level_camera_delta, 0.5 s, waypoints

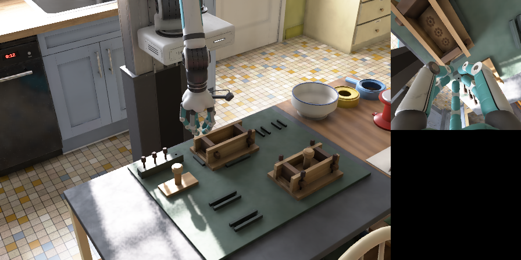R -6 813 1171, 2 100 0, -83 2 -56, 25, tips 0 -21 147, 20 -7 146, 12 16 146, -12 16 147, -20 -6 146. Base. Camera 956, -1 57 82, 100 2 0

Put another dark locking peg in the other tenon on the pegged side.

R391515471500500502499i500500500m500500500r500500500l500500500 B500500500
